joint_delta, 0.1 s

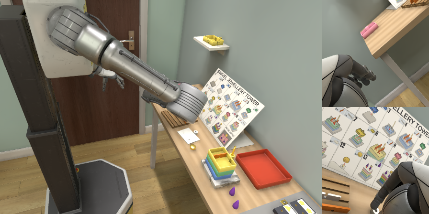R joints 54 41 -100 117 8 -93 125, 539 -132 891, 13 -5 -99, 93 -33 14, 3, tips 16 37 134, 17 65 135, 7 47 80, -11 43 71. L joints -50 11 -12 134 0 -40 0, 245 310 833, 13 5 -99, -99 5 -13, 104, tips 9 10 133, 25 -112 135, 7 -113 135, -11 -113 131. Torso joints 859. Base. Camera 101 -895 1550, 31 75 -58, 94 -33 6

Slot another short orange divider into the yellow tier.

R516477473482472563464499t500500500i500500500m500500500r500500500 B500500500
